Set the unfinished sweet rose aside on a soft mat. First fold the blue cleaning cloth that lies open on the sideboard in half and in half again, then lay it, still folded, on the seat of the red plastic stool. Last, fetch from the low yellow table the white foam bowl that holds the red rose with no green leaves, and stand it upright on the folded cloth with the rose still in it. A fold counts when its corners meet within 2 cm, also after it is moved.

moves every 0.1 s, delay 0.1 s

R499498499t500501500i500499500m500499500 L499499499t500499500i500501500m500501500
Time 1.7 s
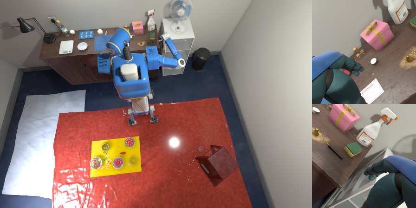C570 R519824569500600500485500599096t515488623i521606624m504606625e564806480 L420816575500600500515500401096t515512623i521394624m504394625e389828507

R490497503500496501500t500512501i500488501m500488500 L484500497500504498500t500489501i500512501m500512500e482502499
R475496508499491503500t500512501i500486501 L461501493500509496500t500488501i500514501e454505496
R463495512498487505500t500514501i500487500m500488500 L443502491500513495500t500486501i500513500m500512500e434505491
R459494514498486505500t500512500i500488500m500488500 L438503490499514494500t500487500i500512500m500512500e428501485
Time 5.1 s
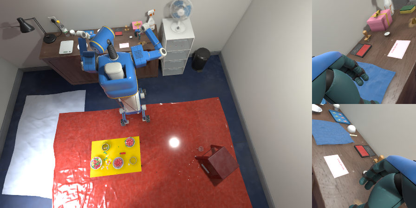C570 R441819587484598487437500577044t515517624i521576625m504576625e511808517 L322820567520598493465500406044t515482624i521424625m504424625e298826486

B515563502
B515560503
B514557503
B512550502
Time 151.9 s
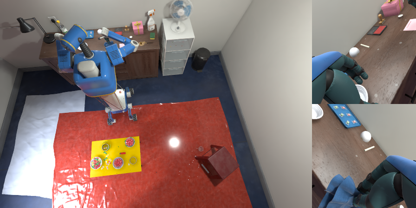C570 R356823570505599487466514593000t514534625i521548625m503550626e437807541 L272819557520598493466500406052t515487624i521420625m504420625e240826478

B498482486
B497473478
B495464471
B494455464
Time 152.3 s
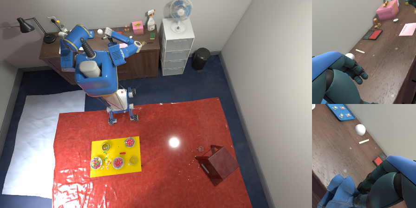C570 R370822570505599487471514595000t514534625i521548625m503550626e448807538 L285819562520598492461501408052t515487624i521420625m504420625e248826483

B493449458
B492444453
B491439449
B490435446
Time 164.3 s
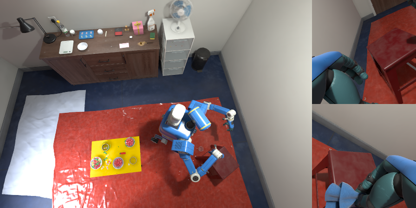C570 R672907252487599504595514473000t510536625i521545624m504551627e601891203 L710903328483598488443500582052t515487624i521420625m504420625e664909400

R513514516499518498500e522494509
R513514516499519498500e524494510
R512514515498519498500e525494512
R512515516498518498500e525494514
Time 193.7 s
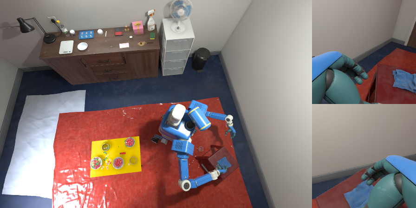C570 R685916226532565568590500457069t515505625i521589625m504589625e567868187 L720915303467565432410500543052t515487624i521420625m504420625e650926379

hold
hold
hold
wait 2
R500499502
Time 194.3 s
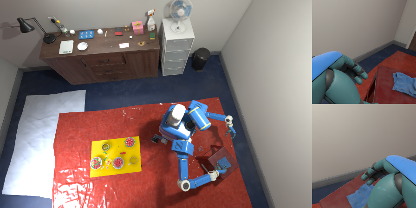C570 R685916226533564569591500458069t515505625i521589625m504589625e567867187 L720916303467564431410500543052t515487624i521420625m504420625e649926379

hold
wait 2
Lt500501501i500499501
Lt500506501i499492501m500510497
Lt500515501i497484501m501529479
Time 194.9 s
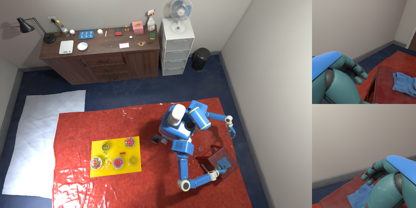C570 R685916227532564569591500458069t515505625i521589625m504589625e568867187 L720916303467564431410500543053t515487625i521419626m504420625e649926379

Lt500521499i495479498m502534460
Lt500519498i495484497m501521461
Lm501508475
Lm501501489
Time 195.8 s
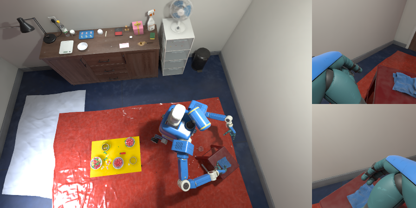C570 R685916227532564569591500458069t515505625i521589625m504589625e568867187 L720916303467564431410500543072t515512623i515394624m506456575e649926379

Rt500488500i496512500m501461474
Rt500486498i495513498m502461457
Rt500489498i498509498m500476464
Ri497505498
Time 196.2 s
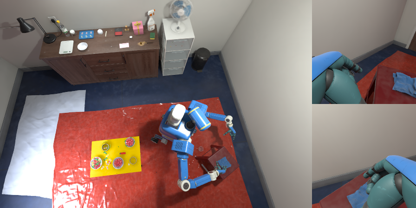C570 R685916227532564569591500458067t515494624i518601625m505551599e568867187 L720916303467564431410500543072t515512623i515395624m506456574e649926379

Rm501498493
Rm501499494
Rm500500495
B500501499
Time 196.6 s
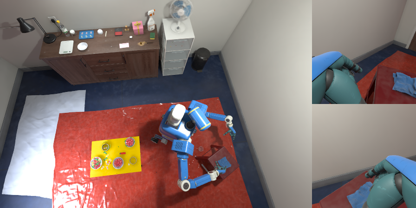C570 R685916227532564569591500458070t515487623i515602625m506543578e568867187 L720916303467564431410500543072t515512623i515395624m506456574e649926379

B498510496
B494524490
B490539485
B488549481
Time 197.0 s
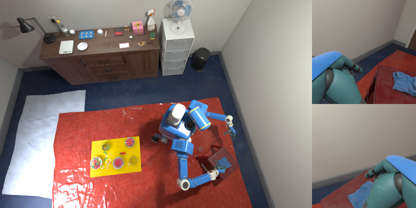C570 R684916228534564569590500456070t515487623i515602625m506544575e567867192 L720915304466565432410500544072t515512623i515395624m506456574e651926382

B488552479
B489550479
B491541483
B493529488
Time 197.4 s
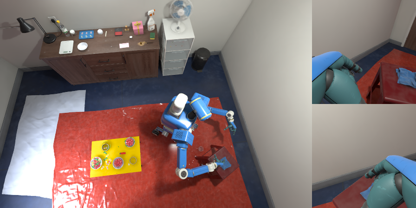C570 R684915246537565566587500451070t515487623i515602625m506544575e564867214 L725916319462564433413500549072t515512623i515395624m506456574e660926400

B496513494
R498500497501500500500 B496502497
B490498494
R498499499 B482498487
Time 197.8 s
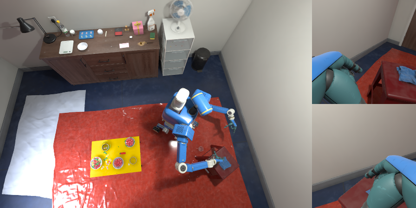C570 R683916251539565566586500449070t515488623i515602625m506544575e562867223 L726916323460564434414500552072t515512623i515395624m506456574e663926405

B473498481
B465498476
B457498471
B451497466
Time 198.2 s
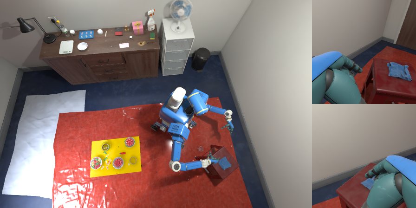C570 R667916250542564564583500444070t515488623i515602625m506544575e545867229 L713916320457564437417500556072t515512623i515395624m506456574e655926406

B446496462
B441496459
B437497456
B433497453
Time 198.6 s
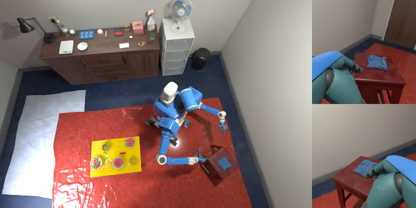C570 R633916252549564559576500435070t515488623i515602625m506544575e510867245 L687916316450565442424500565072t515512623i515395624m506456574e639926409

B431497452
B430496451
B431496451
B431496452
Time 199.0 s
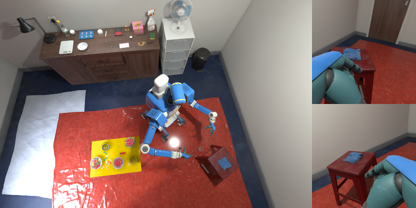C570 R591916261558564551566500425070t515488623i515602625m506544575e468867272 L654915317442565450434500575072t515512623i515395624m506456574e620926415

B433497454
B436497455
L501499501 B440497458
B446497462
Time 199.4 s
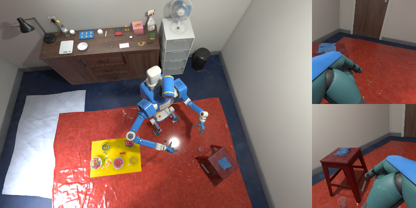C570 R551916276564564542555500416070t515488623i515602625m506544575e431867304 L621916321436565459446500584072t515512623i515395624m506456574e602926423

B452497466
B459497471
B466497476
B473498481
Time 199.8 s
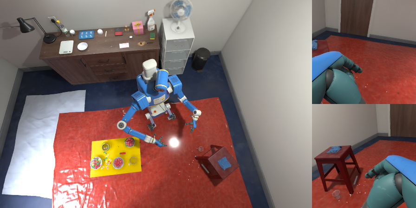C570 R521916291569564534545500411070t515488623i515602625m506544575e403867335 L596915329432565466456500590072t515512623i515395624m506456574e588926433

B481498487
B490499493
B497498497
B501492495
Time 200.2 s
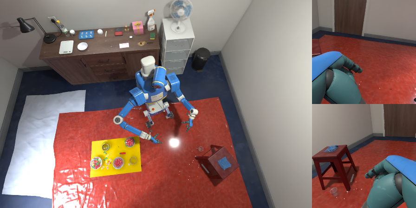C570 R513915296570564532542500409070t515488623i515602625m506544575e398867342 L589915331430565468459500591072t515512623i515395624m506456574e585926435

B502483490
B503473484
B504463479
B504455474
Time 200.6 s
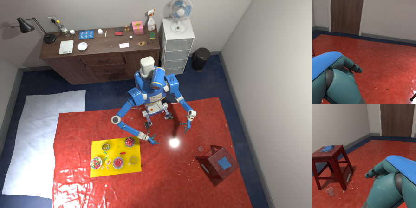C570 R504916293570565530539500408070t515488623i515602625m506544575e389867341 L581916325429564470462500592072t515512623i515395624m506456574e578926429

B504449470
B505443466
B505438464
B505434461
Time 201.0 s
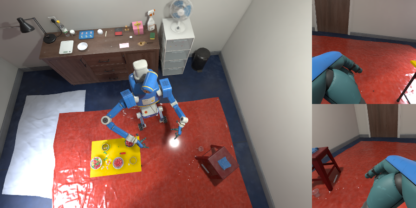C570 R470916282573564523530500405070t515488623i515602625m506544575e361867341 L549915307427564477470500595072t515512623i515395624m506456574e557926411

B505432460
B505432460
B505433460
B505436462
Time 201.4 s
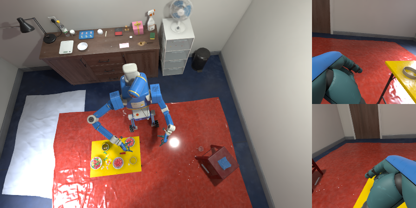C570 R424916272575564515519500402070t515488623i515602625m506544575e323867344 L506916288425564486482500598072t515512623i515395624m506456574e526926390

B505440464
B504445467
B504451471
B503458475
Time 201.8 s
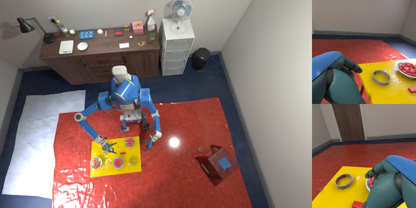C570 R381916268577564506508500400070t515488623i515602625m506544575e289867351 L465915275424565495493500600072t515512623i515395624m506456574e497926374

B503467480
B502476485
B502485491
hold
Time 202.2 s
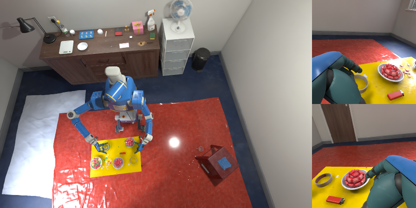C570 R357916268577564501502500400070t515488623i515602625m506544575e270867356 L440915270424565499499500600072t515512623i515395624m506456574e479926367

hold
hold
hold
hold
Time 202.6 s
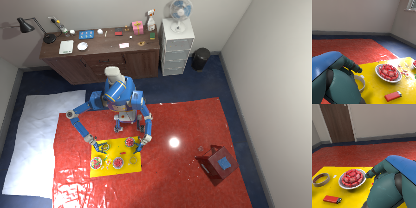C570 R356916268576564501501500400070t515488623i515602625m506544575e269867357 L439916269423564500500500600072t515512623i515395624m506456574e477926366

hold
hold
hold
R503505488t500507501i500496500 L492505487t500491502i500506502
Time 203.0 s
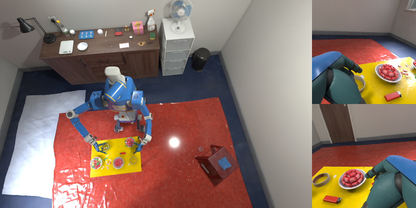C570 R355916268577564501501500400070t515488623i515602625m506544575e269867357 L439915269424564500500500600072t515512623i515395624m506456574e477926366

R506512475t500511501 L484512474t500491501i500510501
R507516467t500508501i500498500 L479516467t500492501i500505501
R506515468t500504500 L480516468i500504500
R506513469 L479514469t500491501i500508501m500500499
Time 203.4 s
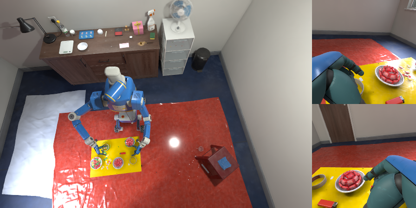C570 R357920260577564501501501400057t515497624i515594627m506544575e273873351 L433920260423564500500500600059t515503624i515403625m506456574e474925360

R507514468i500504498 L479515468t500499500i500501500m500501500
R507515468t500505501i500503499m500500499 L479515468t500491501i500509501m500500498
R507515468t500518501i500491501m500500497 L480515468t500503499i500497499m500500501e490487476
R506514469t500499500i500504498m501500500 L480514469m500500501e494484475
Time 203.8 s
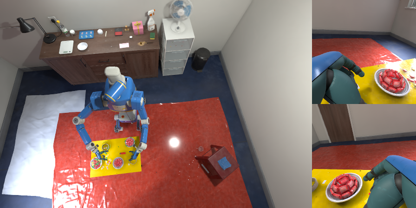C570 R360928245577564501501500400052t515501625i515592627m506544574e286884340 L424928245423564500500500600049t515496625i515410626m506456573e467920347

R506514468m500500501 L481514469m500500501e491483474
R506514468499502500500 L480514469e487481472
R506514471i500507498 L480514471e490478472
R504508482i500505498 L488508481e495484481
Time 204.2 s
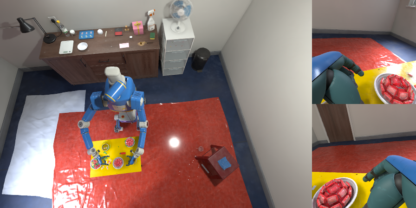C570 R362934233577564501501500400053t515500625i515592627m506544574e296889333 L416934233423564500500500600056t515501624i515405625m506456574e464914339

R502502494500500501500t500501500i500506498
Rt500516501i500493501m500500498
R500497501t501531499i501477501m500500497 L500497501
Rt502538495i502467498m500500497
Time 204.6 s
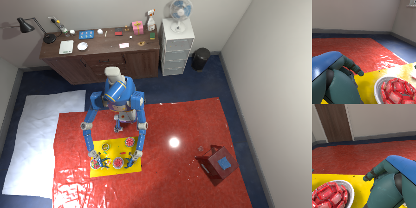C570 R363936228577564500500500400050t515502625i516591628m506544574e302890330 L413936228424564500500500600056t515501624i515405625m506456574e463910334

Rt500485499i499516497m500500502
Rt499492501i498507497
R500497501t499487501i499510497m500500502 L501498500
Rt500488499i500509498m500500501 L501498500
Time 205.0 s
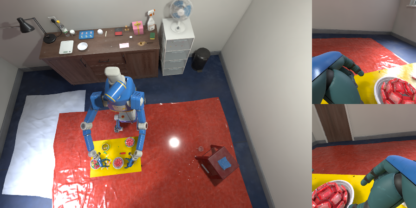C570 R363936228577564500500500400034t515514625i515583628m506544574e302890330 L413936228424564500500500600056t515501624i515405625m506456574e463910334

Rt500483499i500516499
hold
hold
Ri500502500
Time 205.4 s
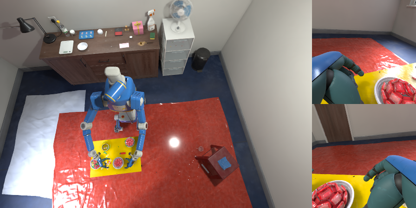C570 R363936228577564500500500400053t515501624i515593626m506544574e302890330 L413936228424564500500500600056t515501624i515405625m506456574e463910334

R503503501 L497503501
R507512501 L492512501
R511519501 L489518501e497498498
R512520501 L489520501e498497497
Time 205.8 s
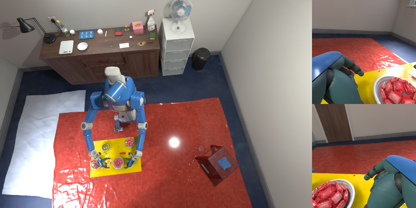C570 R364938228576564500500500400056t515498624i515595625m506544574e303891330 L412938228423564500500500600056t515501624i515405625m506456574e462910334

R512518501 L490518501e495498497
R512517501 L488517501
R512514501 L488514501
R512510501 L488510501
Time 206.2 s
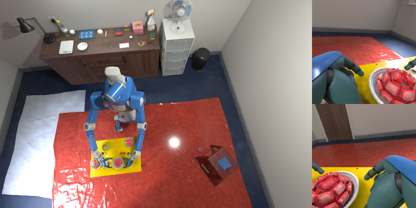C570 R370948228577564500500500400056t515498624i515595625m506544574e311896329 L406948228424564500500500600056t515501624i515405625m506456574e459909333

R512505501 L488505501
R512501500 L488502501
R510500500 L490500501
L495498501
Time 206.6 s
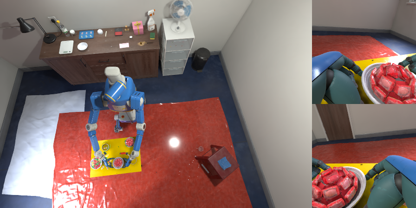C570 R374950228577564500500500400056t515498624i515595625m506544574e314897328 L402950228424564500500500600056t515501624i515405625m506456574e456909333

L499498501
R500498501
hold
Rt500507500i500495500 Lt500493500i500507500
Rt500513500i500489500 Lt500486500i500513500
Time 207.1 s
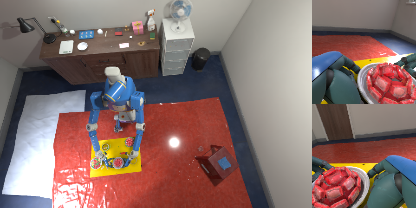C570 R376950228577564500500500400056t515498624i515595625m506544574e314897328 L401950228424564500500500600056t515501624i515405625m506456574e455909333

Rt500513500i500489500 Lt500487500i500513500
Rt500506500i500489500 Lt500498500i500502500
Rt501500500i501500500 Lt500501500i500499500m500500499
Rt500499500i500502500m500500499 Lt500499500i500501500m500500498
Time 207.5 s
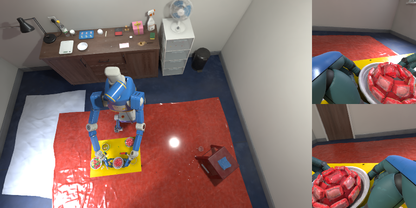C570 R376950228577564500500500400038t515510624i515582626m506544574e314897328 L401950228424564500500500600040t515491624i515416625m506456574e455909333

Rt500503500i500501500
Ri500498500m500500498
hold
Lt501498500
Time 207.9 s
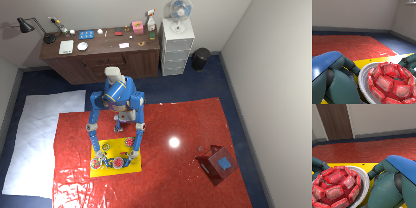C570 R376950228577564500500500400038t515511624i515584626m506544573e314897328 L401950228424564500500500600039t515490624i515417625m506456573e455909333

Li500501500
hold
R501494501 L500495501i500502500
R501489502 L500489501
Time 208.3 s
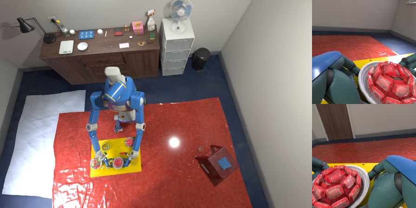C570 R376950228577564500500500400037t515512624i515583626m506544572e314897328 L401950228424564500500500600037t515489624i515417625m506456573e455909333

R501482502 L501483502
R502477503 L502478504t500498500
R502474505e483484498 L502474505i500501500e515500501
R502472506 L502472506e518499501
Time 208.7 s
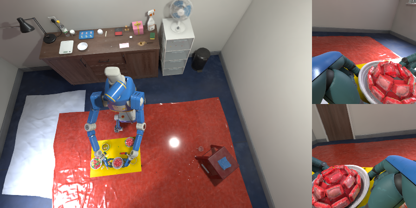C570 R376945229576564500500500400037t515512624i515583626m506544572e310895328 L401945228424565500500500600036t515488624i515418625m506456573e457910334

R503472508i500499500 L503472509e516501503
R504473512 L504473512i500501500
R506474516 L506474515
R508475520 L507476519
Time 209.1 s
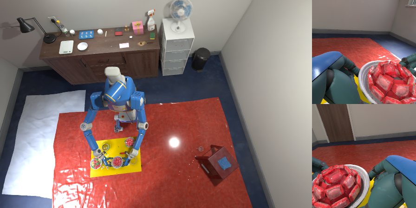C570 R377934232576564500500500400036t515512624i515583626m506544572e302887328 L402934232424565500499500600035t515488624i515419625m506456573e464911336

R510477524i500499500 L509478524i500501500
R511479528 L511480528t501498500
R512481530 L511482530
R512482531t500501500 L512482530
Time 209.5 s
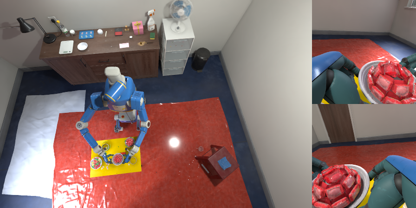C570 R380925241576565500500500400036t515512624i515582625m506544572e293879330 L406925241424565499499500600035t515487624i515419625m506456573e471915342

R510486525i500499500 L509486524i500502500
R505492513 L505492513
hold
Rt501501500
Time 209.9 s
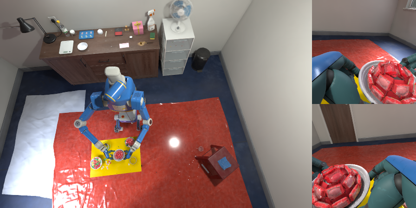C570 R384920251576564500500500400035t514513624i515582625m506544572e289879334 L409920251424564499499500600034t515487624i515420625m506456573e476918348

Ri500499500 L500499500
hold
Lt500499500
R501499501t500501500
hold
R501499501
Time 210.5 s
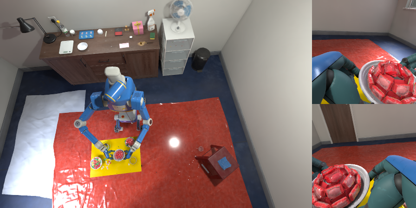C570 R384920250576564500500500400035t515513624i515582625m506544572e289879334 L409920250424564500500500600033t515486624i515420625m506456573e476918348

Ri500499500
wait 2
Rt501502500 B500502501
B500509504
B499518508
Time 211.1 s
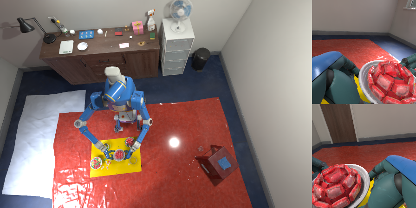C570 R385921250577564500500500400034t515513624i515581625m506544572e289879334 L410920250424565500499500600033t515486624i515420625m506456573e476918348

B498528513
B497538517
Ri500498500 B496546520
B496552523
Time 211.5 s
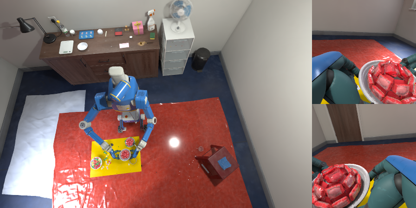C570 R405921251577564504505500400034t515514624i515581625m506544572e304879331 L430920252424565496495500600033t515486624i515420625m506456573e490918352

B496557526
B495562529
B494565530
Rt500502500 B494566531
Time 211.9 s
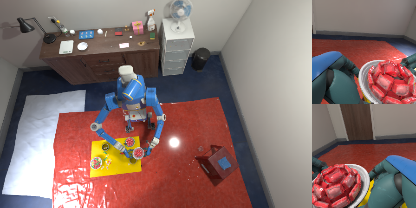C570 R445921255576564510513500401033t515514624i515580625m506544572e335879326 L470921258424565490487500599033t515486624i515420625m506456573e519918362

B494567531
B494567531
Ri501499500 B495565530
B495560528
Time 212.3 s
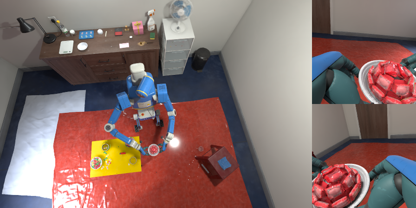C570 R489921264575564517522500403033t514514624i515580625m506544572e373879324 L513920269425564483477500597033t515486624i515420625m506456573e553918377

B495555525
B496548522
B497541520
Ri500499500 L498499500500500500500 B498534516
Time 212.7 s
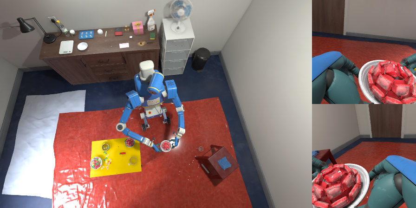C570 R526920274573565523530500405032t515515624i515580625m506544572e410879325 L550920282427564477470500595033t515486624i515421625m506456573e584918395

B499525511
L498498500 B499514507
Rt501501500 B500506504
B505501504
